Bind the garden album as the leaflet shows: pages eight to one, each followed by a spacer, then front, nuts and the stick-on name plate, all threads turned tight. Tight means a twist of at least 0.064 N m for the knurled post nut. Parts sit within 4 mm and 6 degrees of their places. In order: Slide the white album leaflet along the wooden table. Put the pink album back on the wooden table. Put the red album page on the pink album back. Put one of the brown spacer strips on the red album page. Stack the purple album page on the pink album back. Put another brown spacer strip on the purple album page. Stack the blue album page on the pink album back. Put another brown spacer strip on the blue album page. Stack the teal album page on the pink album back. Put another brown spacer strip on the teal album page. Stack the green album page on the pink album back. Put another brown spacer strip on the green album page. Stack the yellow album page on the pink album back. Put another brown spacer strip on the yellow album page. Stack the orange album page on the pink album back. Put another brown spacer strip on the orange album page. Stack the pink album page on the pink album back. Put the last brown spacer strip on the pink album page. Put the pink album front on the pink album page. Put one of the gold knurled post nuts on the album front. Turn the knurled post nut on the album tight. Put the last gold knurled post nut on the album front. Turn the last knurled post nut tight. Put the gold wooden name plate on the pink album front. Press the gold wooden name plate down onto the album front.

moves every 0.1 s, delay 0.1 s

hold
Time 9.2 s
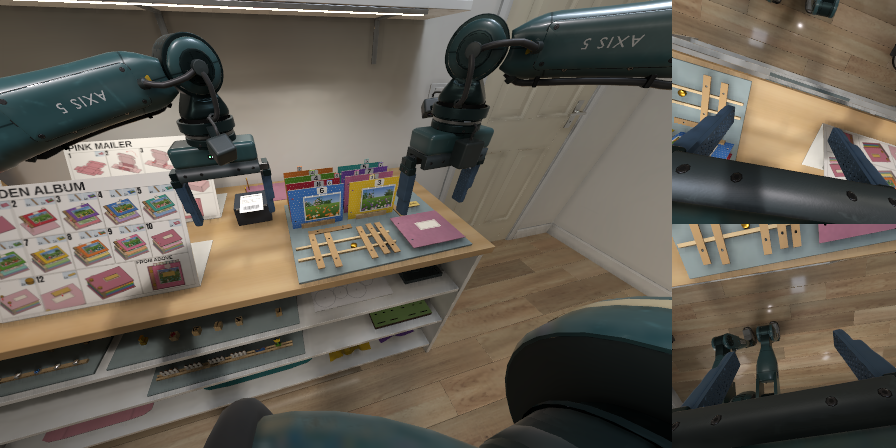C538 R542554333500600500594500534110e603498290 L456558331500600500405500467110e406520278

R500497500 L500497500
R500492500e500492500 L500492500e500492500
R500487500e500486500 L500487500e500486500
R500488500e500486501 L500488500e499487500
hold
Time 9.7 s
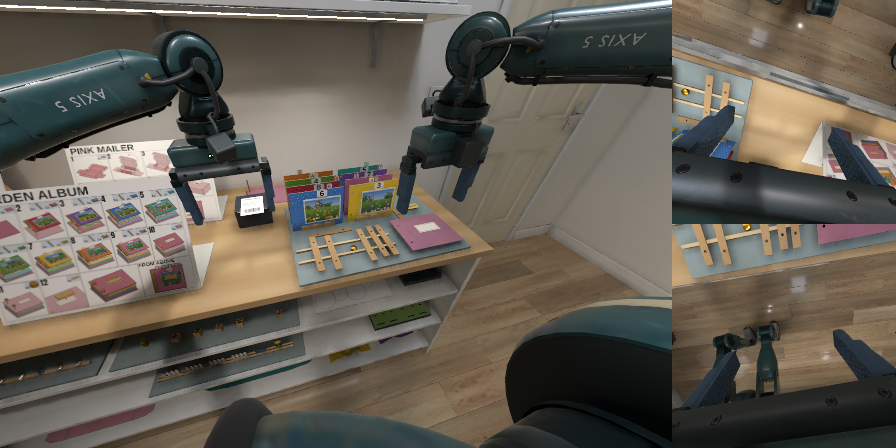C538 R542553333500600500594500534110e603498289 L456557331500600500405500467110e406520278

L500499500
R500500500
hold
hold
R505510495
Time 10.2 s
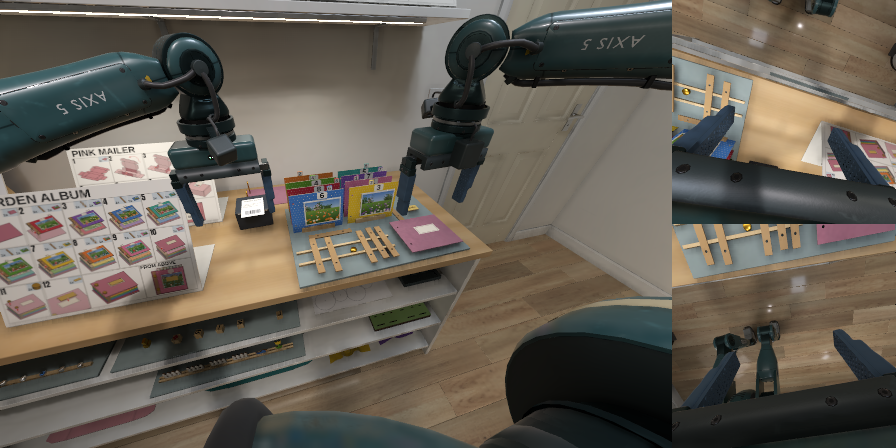C538 R542554333500600500594500534110e603498290 L456558331500600500405500467110e406520278

R510521489
R515533483
R518539480
R519542478
R519540479
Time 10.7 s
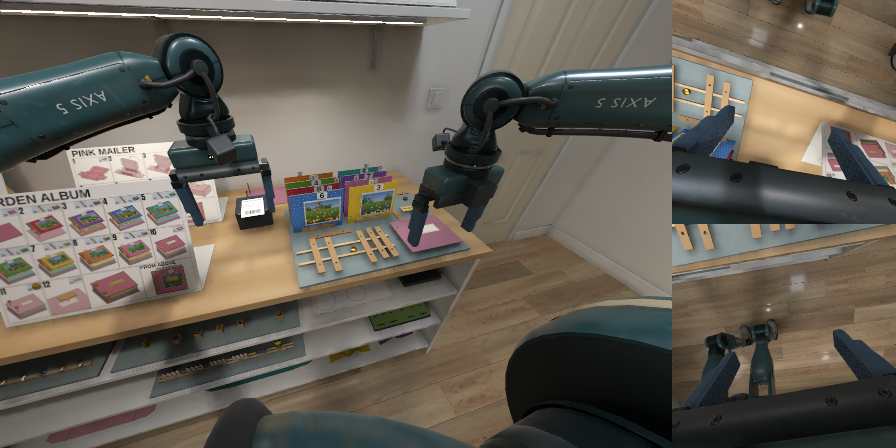C538 R549570324500600500594500534110e614511286 L456558331500600500405500467110e406520278

R516533483
R512524487
R506513493
hold
hold
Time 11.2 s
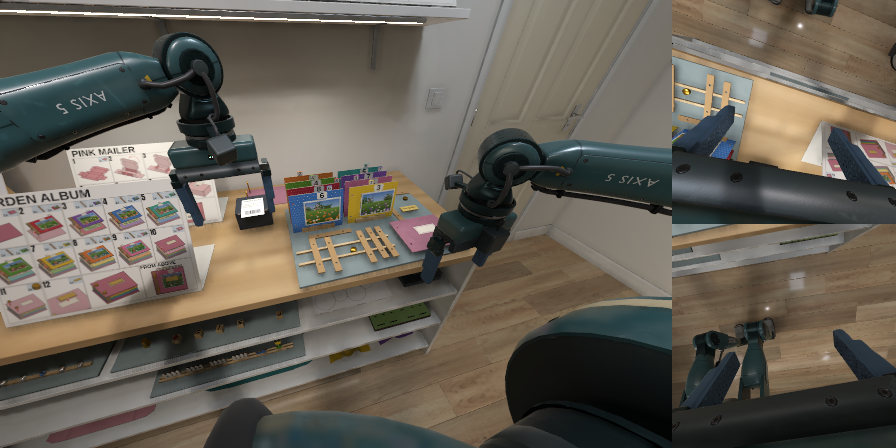C538 R554581319500600500594500534110e621527283 L456558331500600500405500467110e406520278

hold
hold
B501502499
B504506497
B508511494
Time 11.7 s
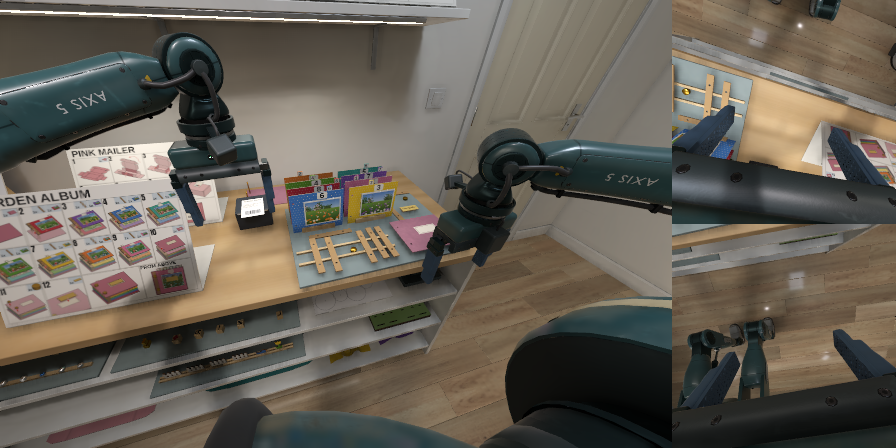C538 R554581319500600500594500534110e620526283 L456558331500600500405500467110e405520278

B511516491
B513520488
B516524486
B519527485
B521531483
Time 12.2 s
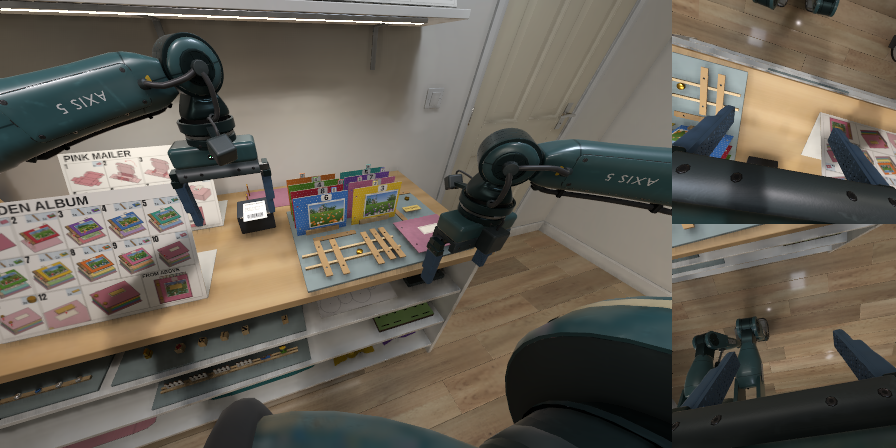C538 R554581319500600500594500534110e620526283 L456558331500600500405500467110e406520278

B522533481
B524535480
B525537480
B526538479
B527538478
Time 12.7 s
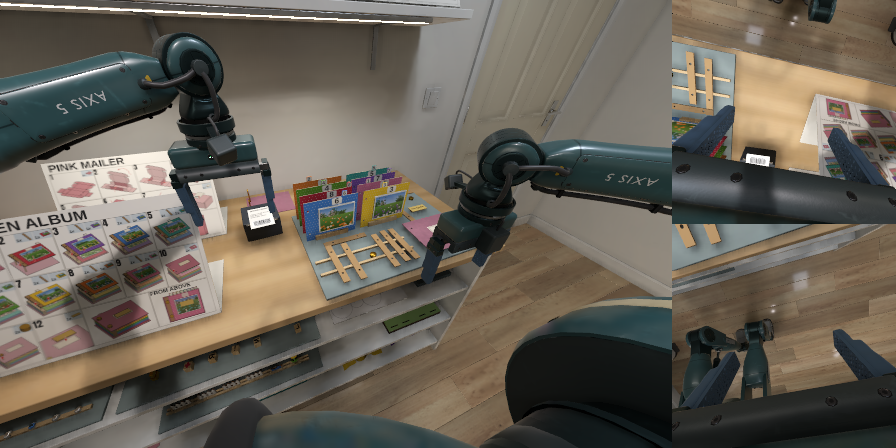C538 R554581319500600500594500534110e621526283 L456558331500600500405500467110e406520278

B527538478
B526538478
B525537479
B524536480
B523533481
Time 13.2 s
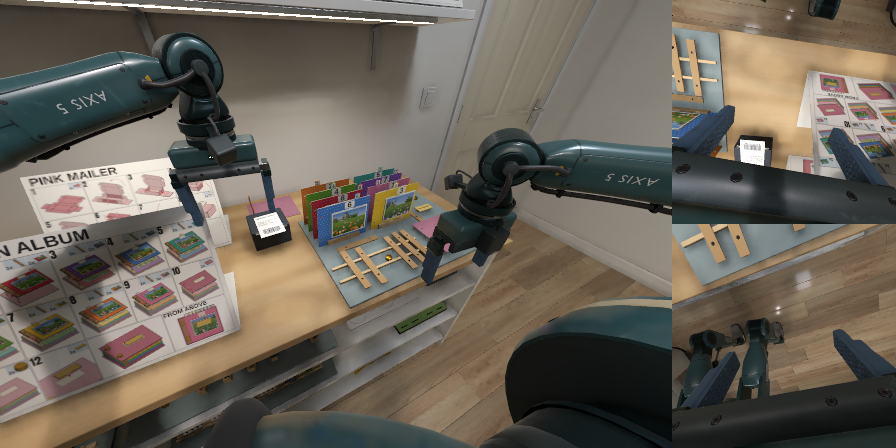C538 R554581319500600500594500534110e621526283 L456558331500600500405500467110e406520278

B521531483
B519527485
B516524487
B513520488
B511516491
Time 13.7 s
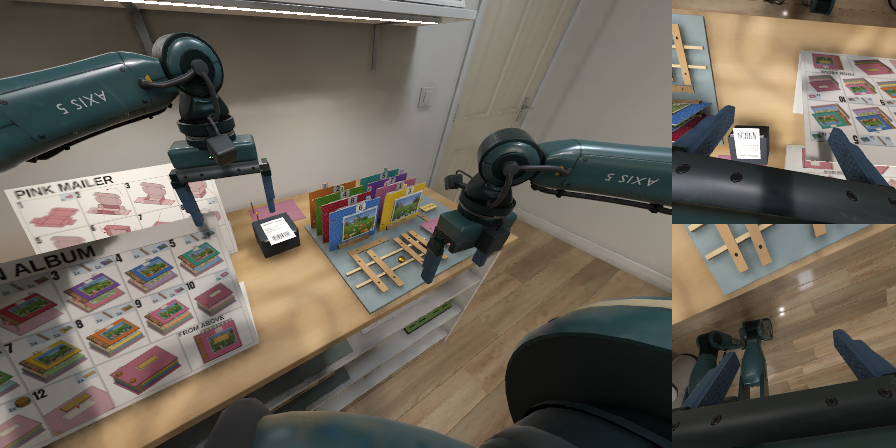C538 R554581319500600500594500534110e621526283 L456558331500600500405500467110e406520278

B508511493
B505507496
hold
hold
hold
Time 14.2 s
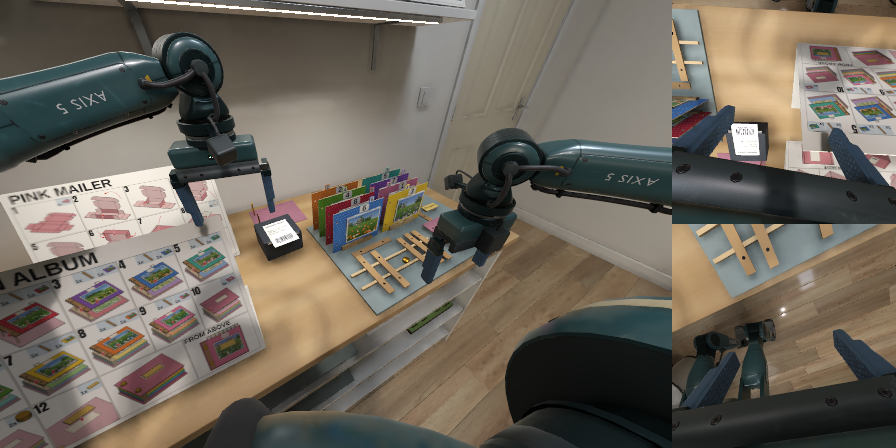C538 R554581319500600500594500534110e621526283 L456558331500600500405500467110e406520278

hold
hold
L491500496497493498460
L481500492494485497460e488493490
L471499489491477495460e482493486
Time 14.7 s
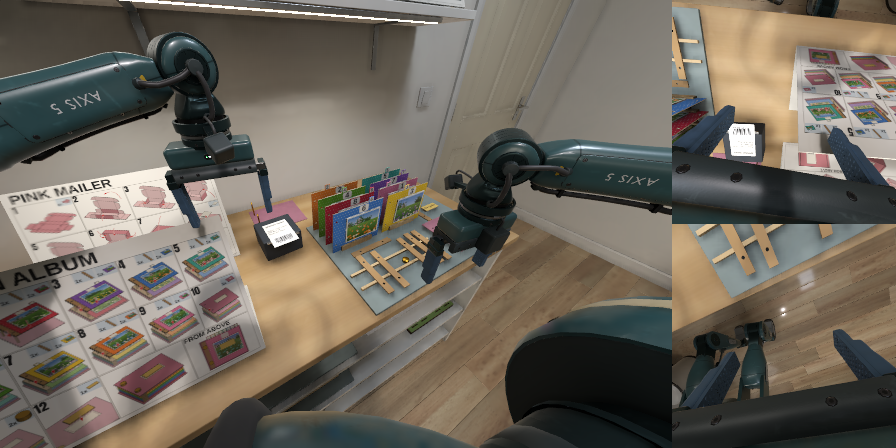C538 R554581319500600500594500534110e620526283 L454558330502600497408500461106e405520277

L466498487489471494460
L464499485487468493460
L463500485487468494467
L463499485487469494500
L463498486487469493500
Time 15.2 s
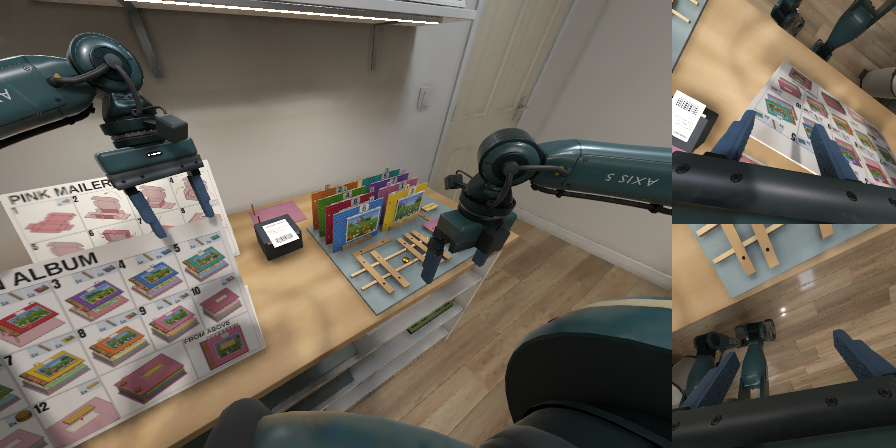C538 R554581319500600500594500534110e620526283 L434557323520596480445495417056e391521267

L463498486487468493500
L463498487487468494500
L463498487487468494500e481504477
L463498488487469493500
L463498488487469493500
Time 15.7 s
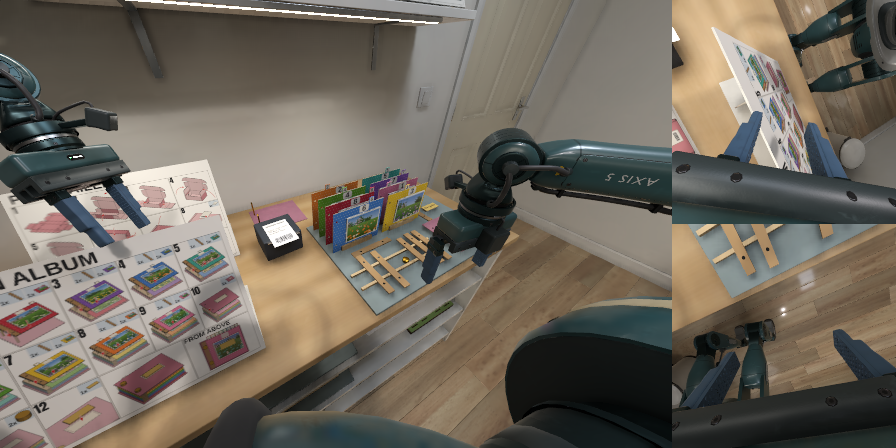C538 R554581319500600500594500534110e620526283 L415556316544587477497476403050e380525255

L464498489487469493500
L464499490487469494500
L466502490488471495500
L475509493491479496500
L485515496495487497500
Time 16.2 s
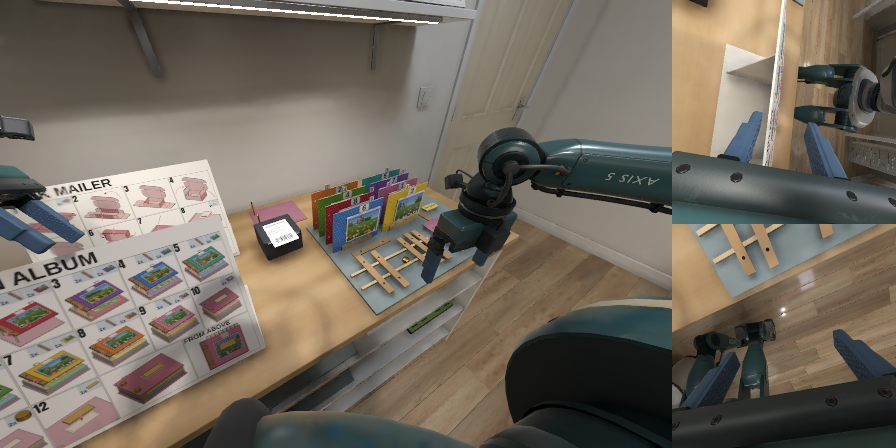C538 R554581319500600500594500534110e621526283 L397556311562577488540455420050e373529245

L494512499498494499500
L498505499
hold
hold
L505505500
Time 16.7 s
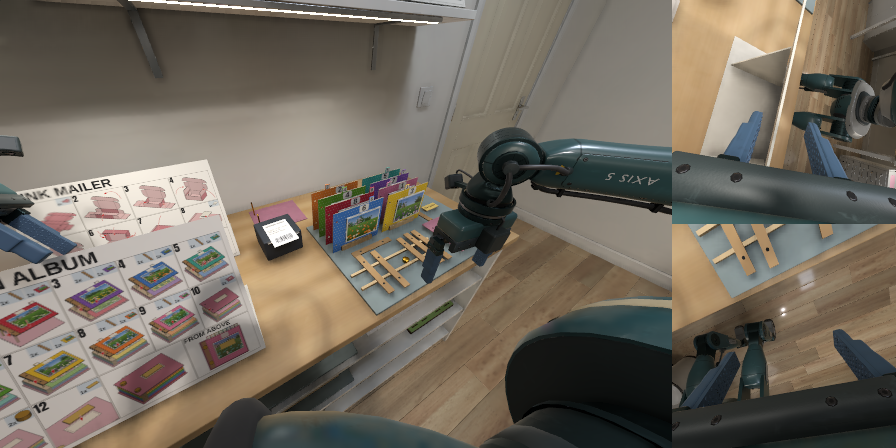C538 R554581319500600500594500534110e620526283 L396560311564576490544453424050e372530243

L510511499
L512515498
L512515498
L511513499e498502497
L510511499500501500500e499501497
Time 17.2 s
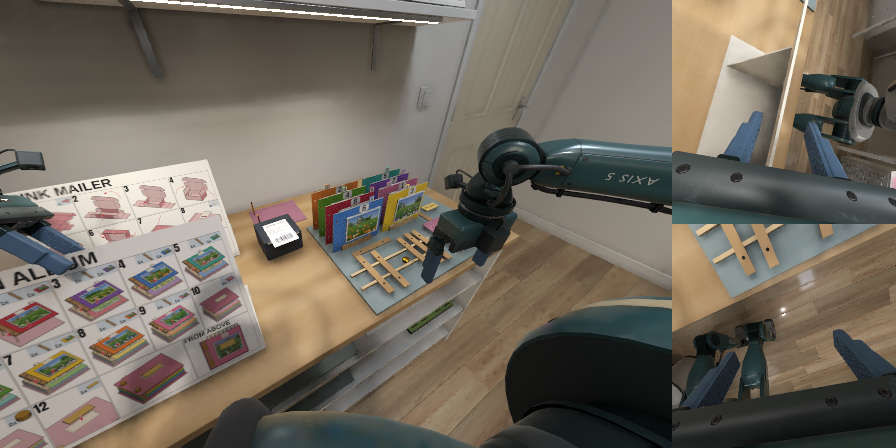C538 R554581319500600500594500534110e621526283 L401567310564576490544453423050e371533241

L506507499e500499500
Le500500500
hold
L500500500
L500501500500500500460
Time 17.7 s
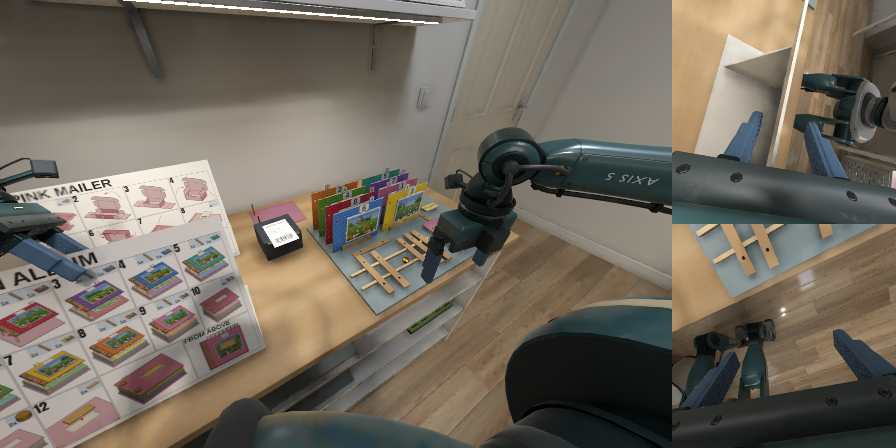C538 R554581319500600500594500534110e620526283 L403568310564576489543453423050e371533241

L500500500500500500460
L500499500500500500460
L500499500500500500461
L500500500
hold
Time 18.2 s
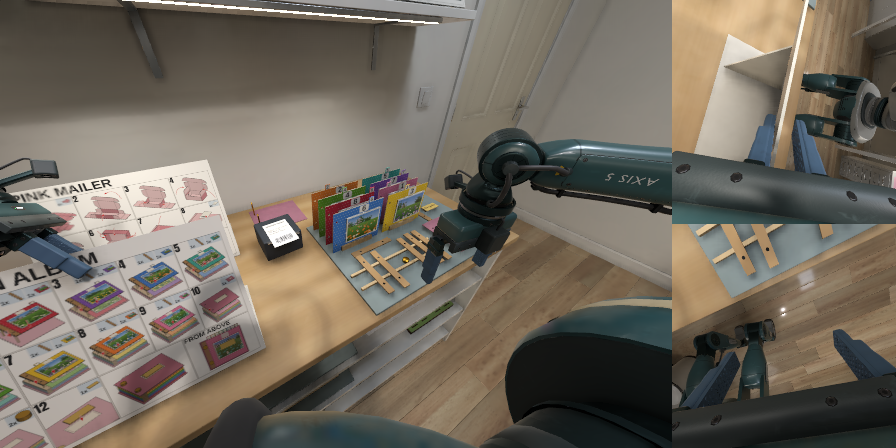C538 R554581319500600500594500534110e620526283 L403568310564576489543453423012e371533241

hold
hold
hold
hold
L496496498
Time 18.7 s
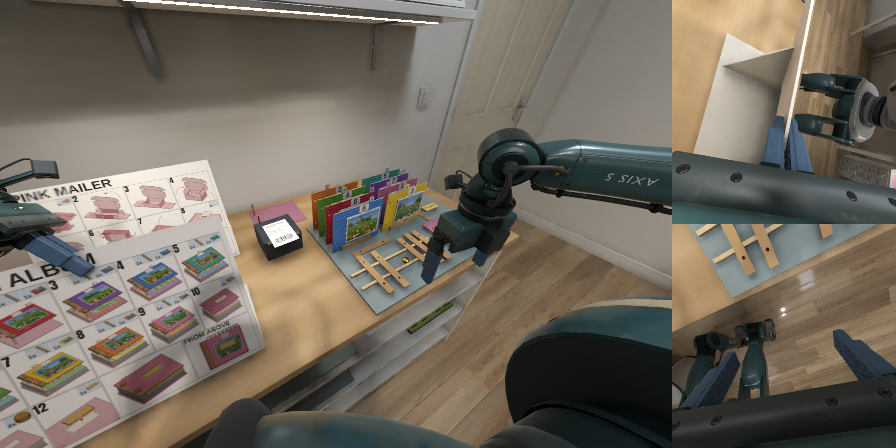C538 R554581319500600500594500534110e621526283 L403568310564576488542452423003e371533241

L491492495
L483492490500499501500
L478496487
L483503490
L492507495
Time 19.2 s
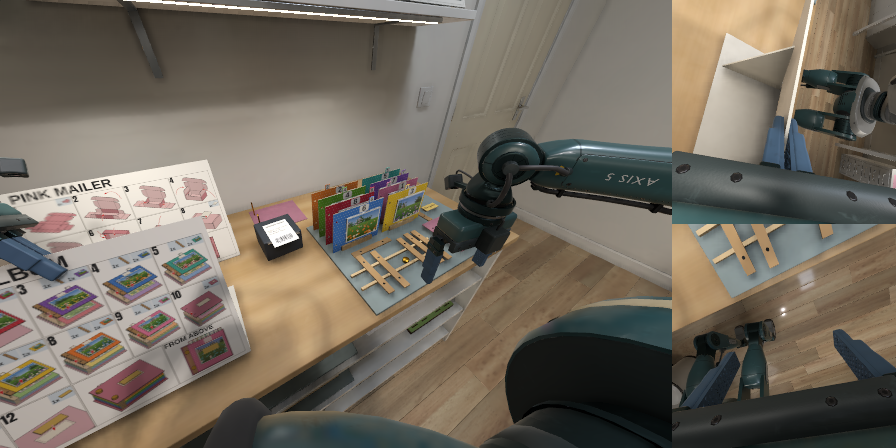C538 R554581319500600500594500534110e621526283 L395567305563577489544453423003e370533237

L499506499
hold
hold
L500499500500500500500
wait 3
L500500500500500500540
L500500500500500500540
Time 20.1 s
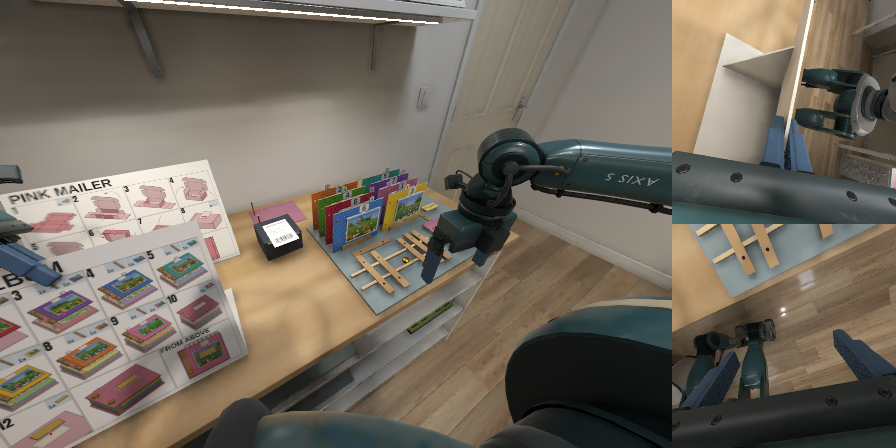C538 R554581319500600500594500534110e621526283 L395568305564576489543453423003e370533236

L500500500500500500540
L500500500500500500536
hold
hold
hold
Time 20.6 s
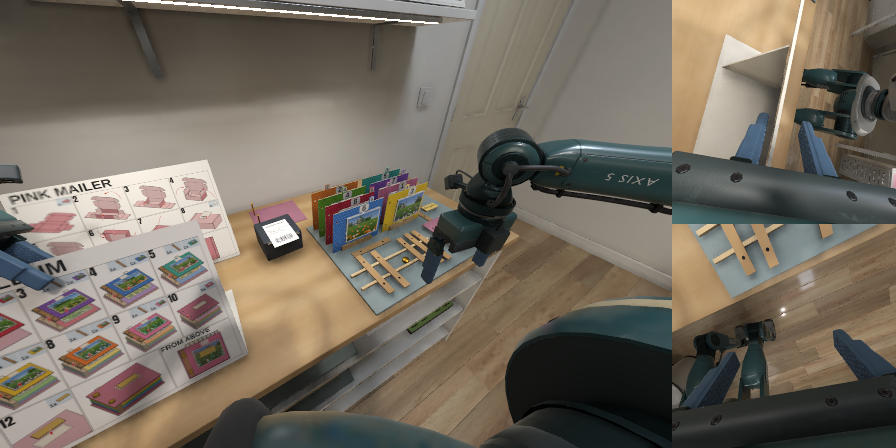C538 R554581319500600500594500534110e620526283 L394568305564576489543453423046e369533236

hold
R500499500
R502491497501502500500 L495494500500500501500
R505480493501504500500 L488486501
R509467489502506500500 L482474503
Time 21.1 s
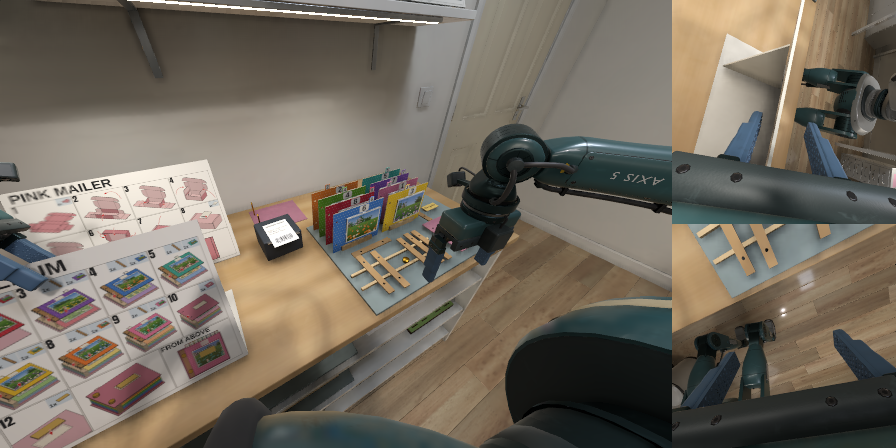C538 R555577317500600501595500531110e622529282 L392565305563577489544453423050e370532237

R511459486502507500500 L479466504
R510460486502507500500 L482466506
R509466488502506500500 L489471508e510481519
R508469491502506500500 L494476510e514469518
R510466491502507500500 L501478500e509469500
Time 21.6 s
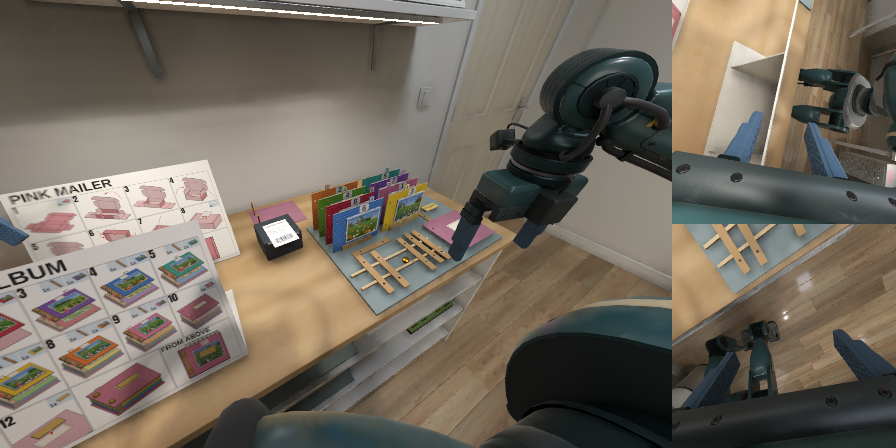C538 R560558311500600506598499520110e623533280 L385550309564576489543453423050e375523246

R513458491503509499500 L512482479e494481472
R513469499504511499500e501482489 L520489463e484495454
R510497513504513500500e502498494 L522493459e485502452
R507518520503511500500 L519495469
R503521515502507500500 L512497483
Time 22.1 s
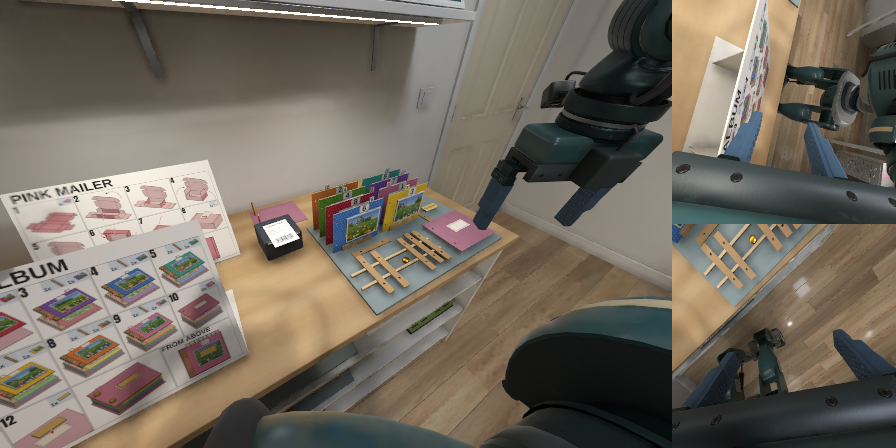C538 R566550314502599512600498501110e624531277 L393544294563577490544454423050e370519228

R500517508502504499500e500511504 L506499491
R499515505501503499500e502499495 L503500493
R499514504501502500500 L503499493
R499515504501502500500 L504499494
R499516504501503500500 L504499495
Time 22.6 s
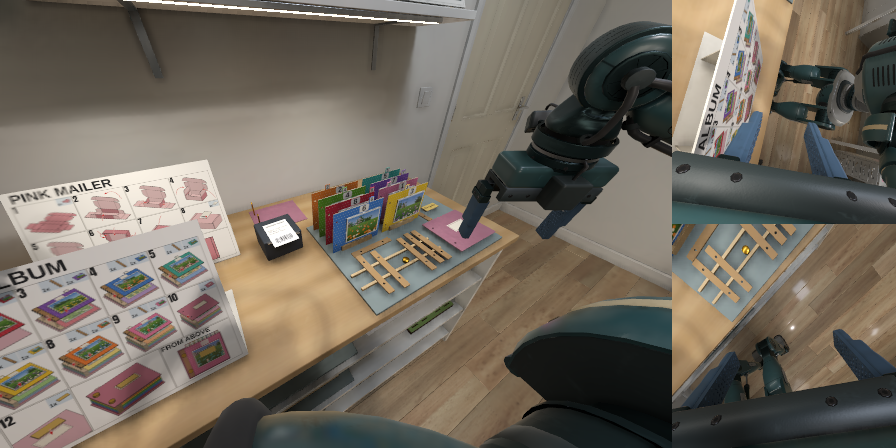C538 R565558317503599514600497495110e624532275 L395543290563577489544453423050e369520223

R498526507502504500500e502483485 L502500496
R496539510503506500500e501484488 L501500498
R496549511503508500500
R495552512503508500500
R496551513503508500500
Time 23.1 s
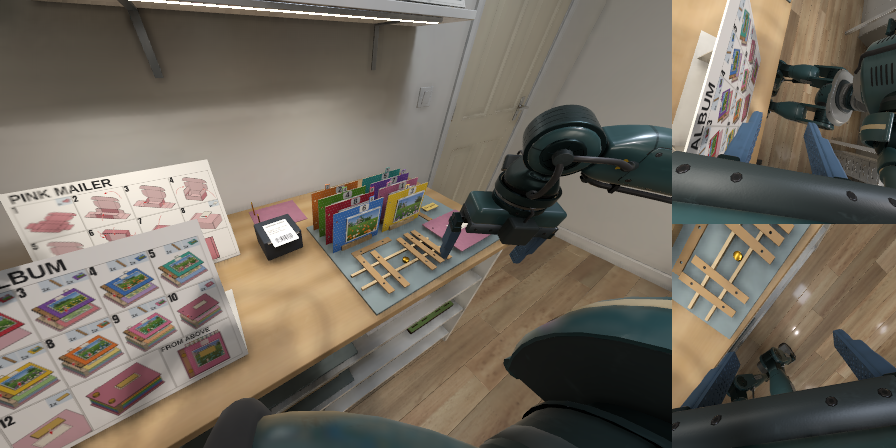C538 R564578322505598517599498483110e625528273 L396543289563577489544453423050e369520222

R495551512503508500500
R495551512503508500500
R495551512504508500500
R496550512504508499500
R496549511503508500500
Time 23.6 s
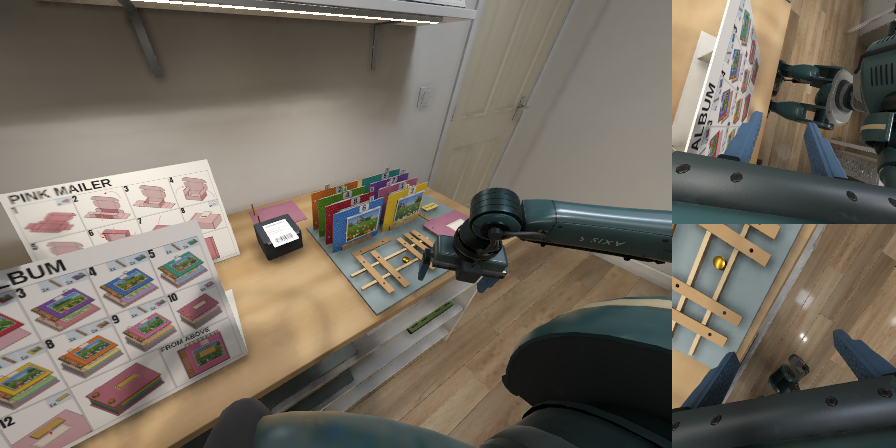C538 R561605328508597522595499469110e623542282 L396543289563577489544453423050e369520222

R497541509502507500500
R498531507502505500500
R498518504502503500500
R499507502
hold
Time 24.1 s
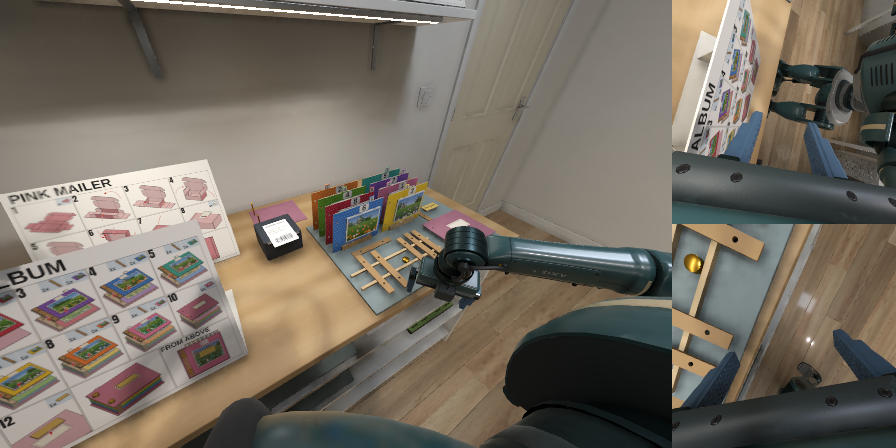C538 R560619332510597524592500462110e620553285 L396543289563577489544453423050e369520222

hold
R500500500
hold
B498500501
B489498504
B474495510
B459492517
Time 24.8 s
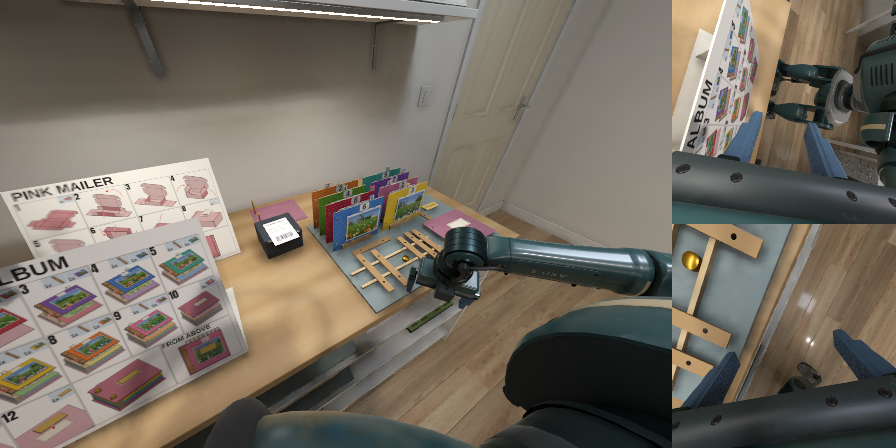C538 R560619331510597524592500462110e621553284 L396543289563577489544453423050e369520222

B449490521
B444489523
B445489522
B452491519
B464493514
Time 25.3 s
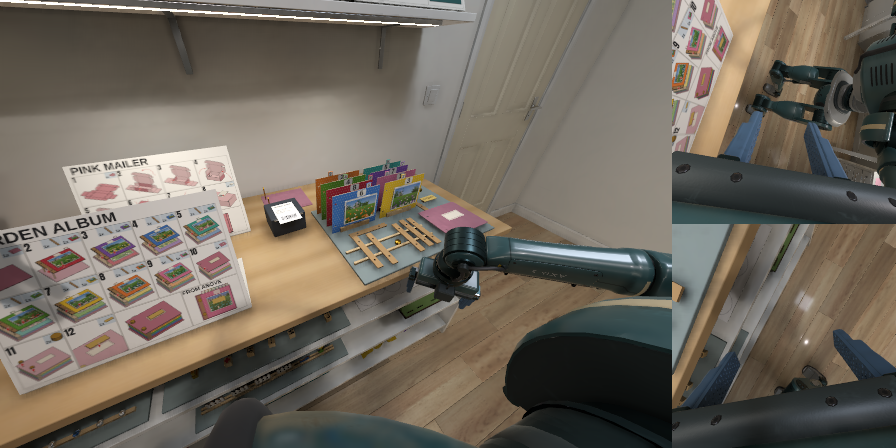C538 R560619332510597524592500462110e619553286 L396543289563577490544453423050e368520226

B480496508
B494498506
B501499512
B502498524
B500496538
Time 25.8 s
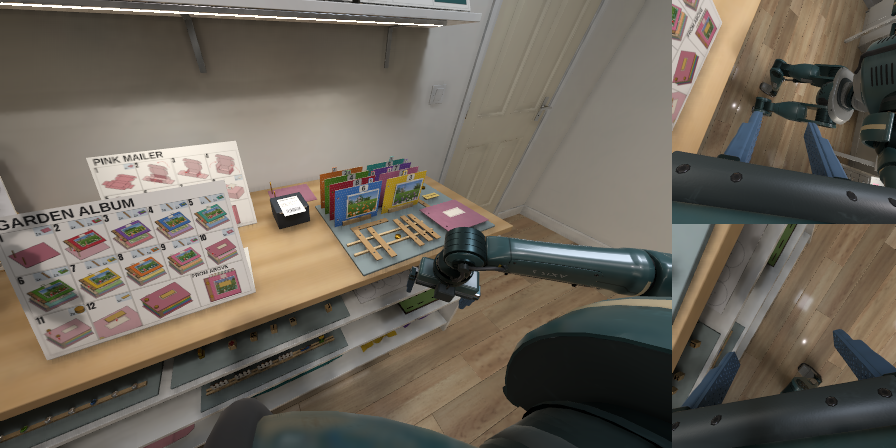C538 R560619331510597524592500462110e620553284 L396543289563577489544453423050e369520222

B498494550
B497493560
B497492568
B498491574
B498491578
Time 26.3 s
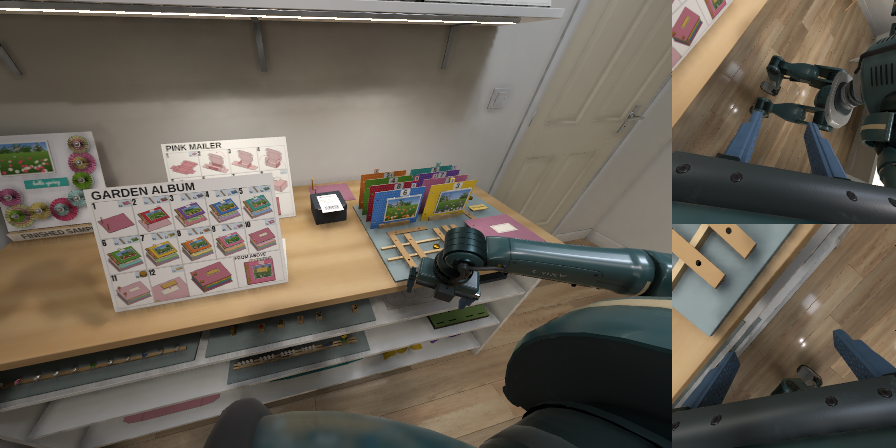C538 R560619332510597524592500462110e620553285 L396543289563577490544453423050e369520222

B498491579
B498491578
B498491574
B498492568
B498493559
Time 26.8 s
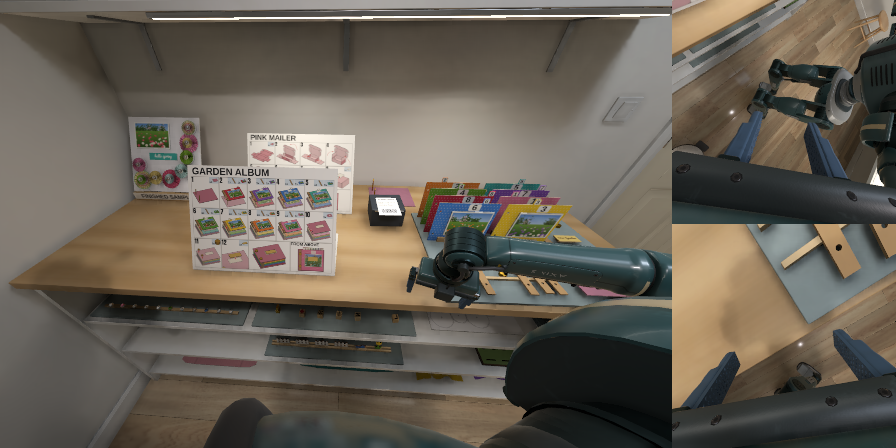C538 R560619332510597524592500462110e620553285 L396543289563577490544453423050e369520222

B499494549
B499496538
B499497526
B500499512
B504497505
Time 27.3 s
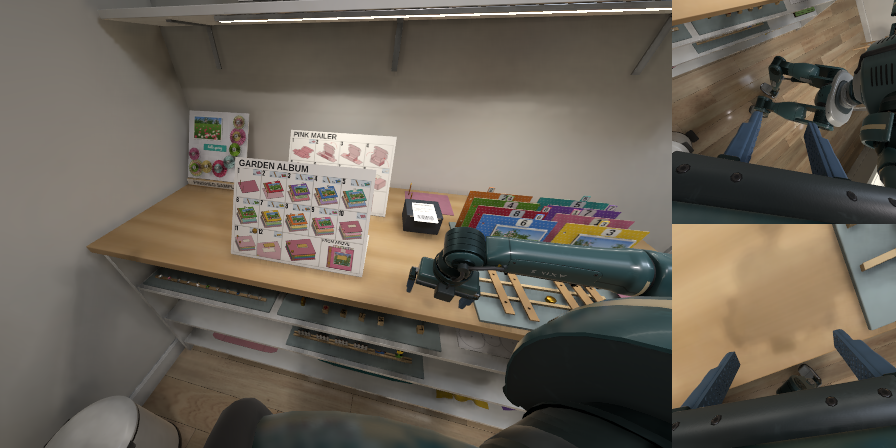C538 R560619332510597524592500462110e620553285 L396543289563577490544453423050e369520222

B512490505
B521482511
B530475516
B536470519
B539468520
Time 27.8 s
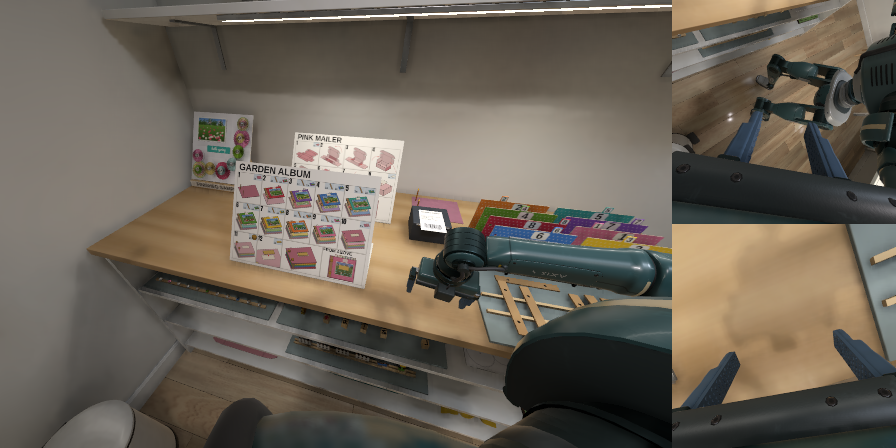C538 R560619332510597524592500462110e620553285 L396543289563577490544453423050e369520222

B538469520
B534472518
B528477515
B519484510
B509493505
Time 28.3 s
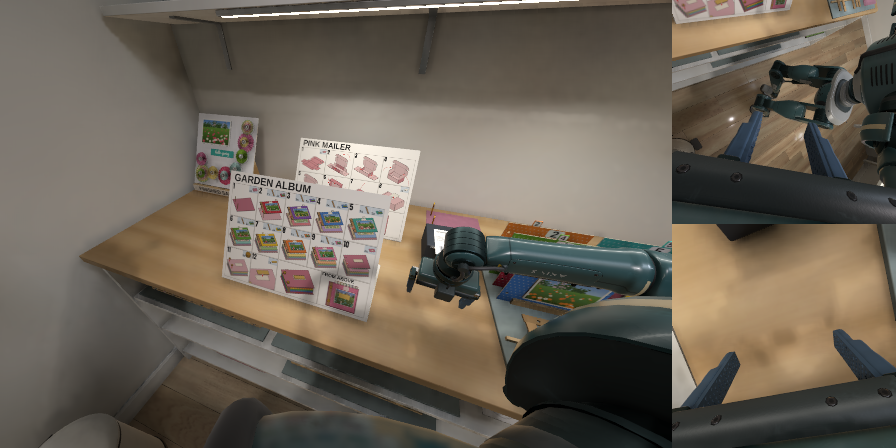C538 R560619331510597524592500462110e620553282 L396543289563577489544453423050e368520221

hold
hold
hold
hold
hold
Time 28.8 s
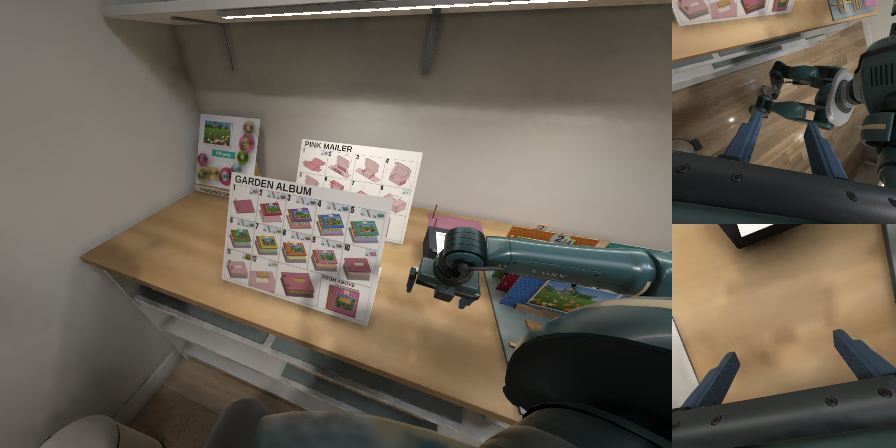C538 R560619332510597524592500462110e620553284 L396543289563577489544453423050e369520222

hold
R503490508500500500460
R506479518500500500460
R510470529500500500460
R512468536500500500460
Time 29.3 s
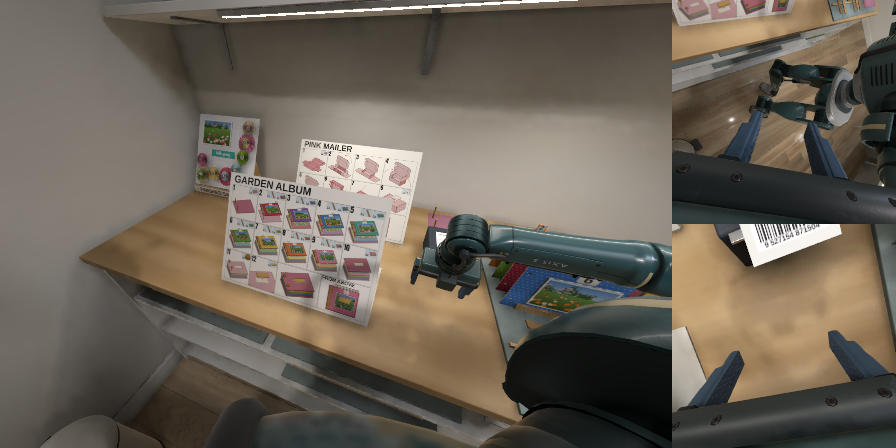C538 R562612338510597524592500462091e620551285 L396543289563577489544453423050e369520222

R515471543500500500460
R517478548500500500460
R518486551500500500461
R518493552
R518498553
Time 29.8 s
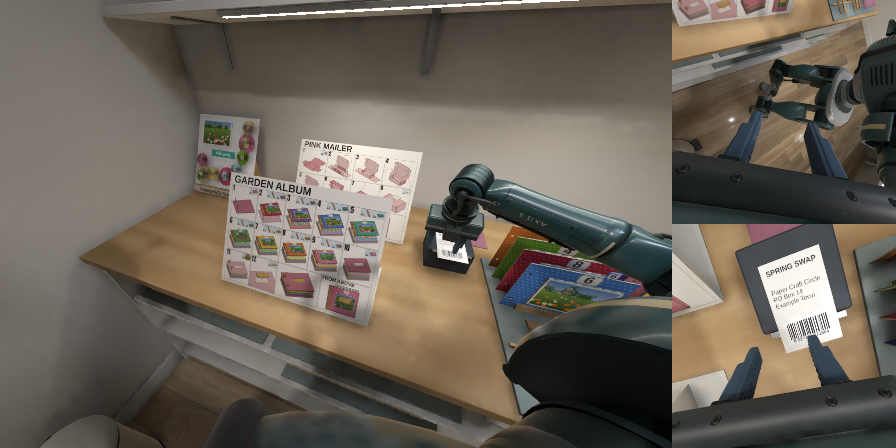C538 R571601363509597524592500462046e614559293 L396543289563577489544453423050e369520222

R518501553
R519501553500499499500
R519501553
R519501553
R518501551
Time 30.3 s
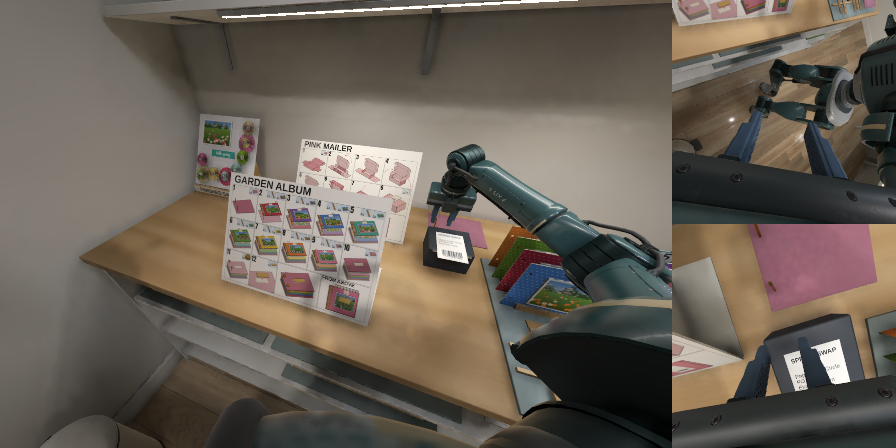C538 R581601391509597523593500463034e599563308 L396543289563577489544453423050e369520222

R514501542
R510501530
R506500517
hold
R501500501
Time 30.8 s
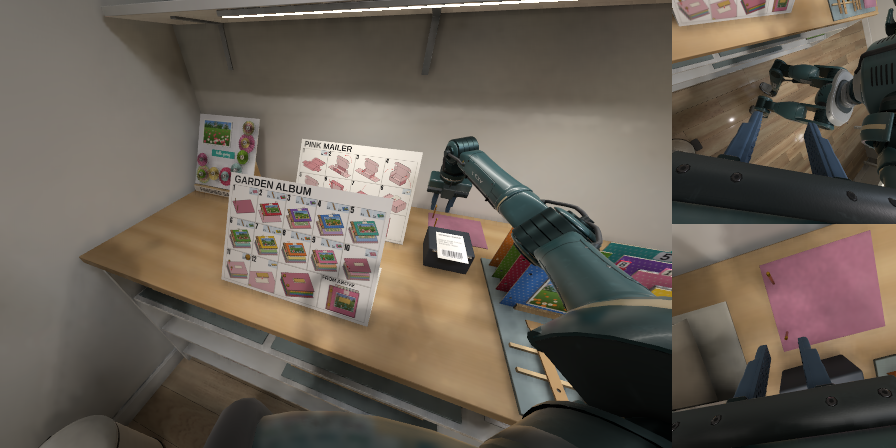C538 R585601404509597523593500463034e588560317 L396543289563577489544453423050e369520222

hold
hold
hold
R501510500500499500500
R501520500500497500500
R501529499500496500500
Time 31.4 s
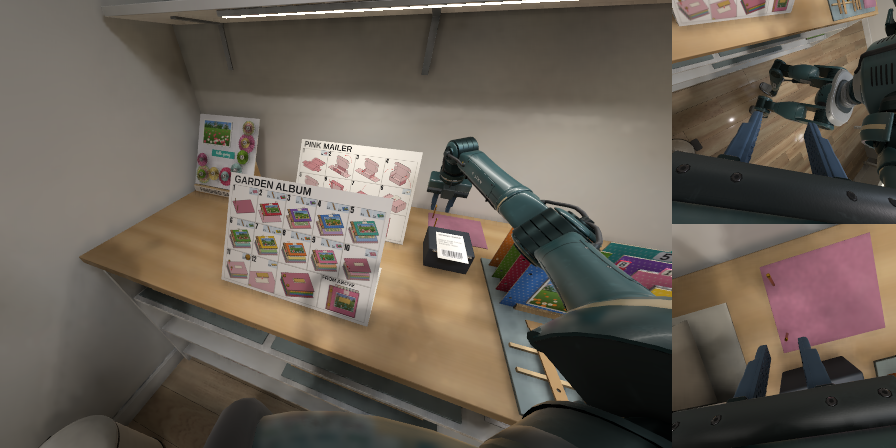C538 R586604404510597524593500463034e588561317 L396543289563577489544453423050e369520222

R501530500500497500500
R501527501500498500500
R501522502
R501518503500499500500
R501514503
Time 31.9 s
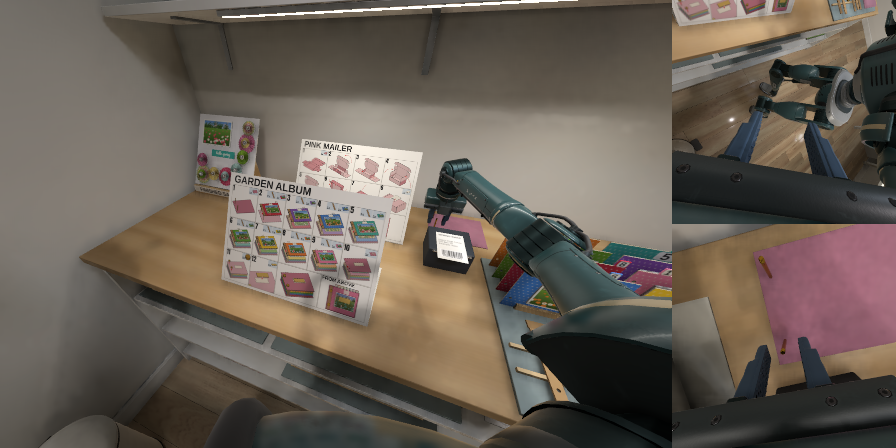C538 R586616405509597524595500467034e587565316 L396543289563577489544453423050e369520222

R500507502
hold
hold
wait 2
R500500500500500500466
hold
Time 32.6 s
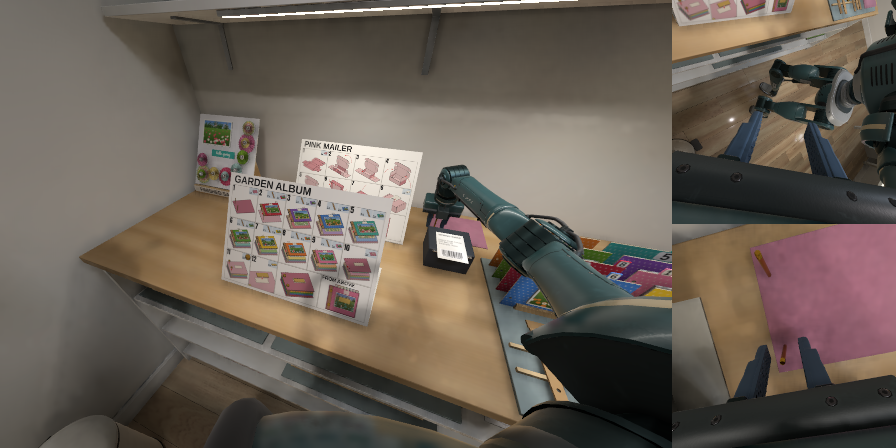C538 R586620405508597524595500468033e585565317 L396543289563577489544453423050e369520222

hold
hold
hold
hold
hold
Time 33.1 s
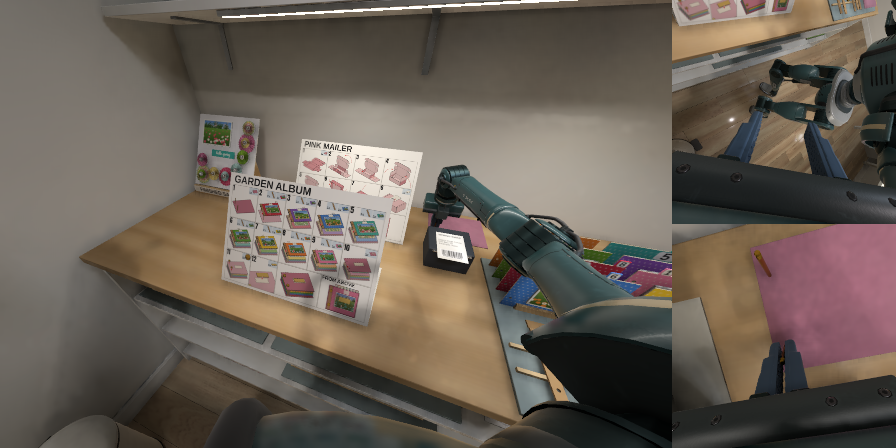C538 R586620406508597524595500468004e585565317 L396543289563577489544453423050e369520222

hold
R500493500
R500481500
R500466501
R500454501
R499448498e505485502
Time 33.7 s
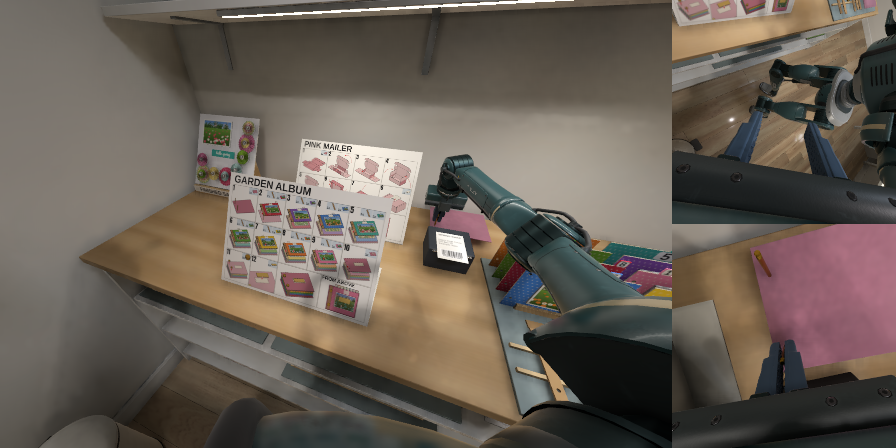C538 R586608406508597524595500468004e587561317 L396543289563577489544453423050e369520222

R498446494
R495448488
R493451480
R490456473
R489460468
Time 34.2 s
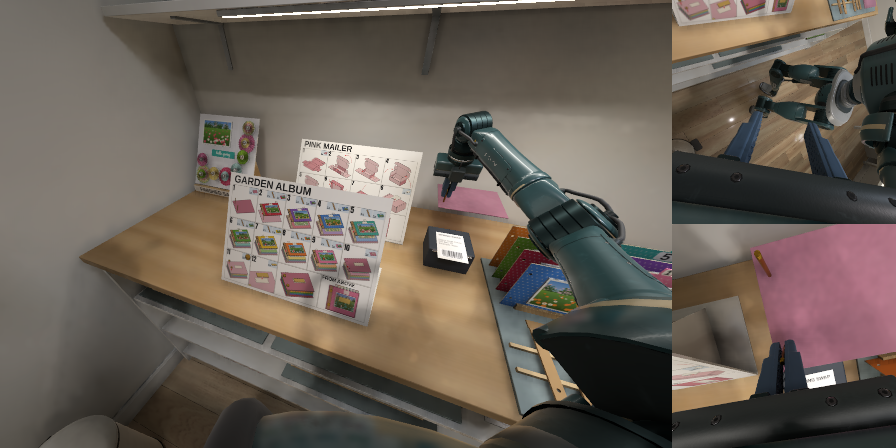C538 R584581397509596525595500468004e594555315 L396543289563577489544453423050e369520222

R489467470500500501500
R491475475
R494485484e509494494
R497493493e505494497
hold
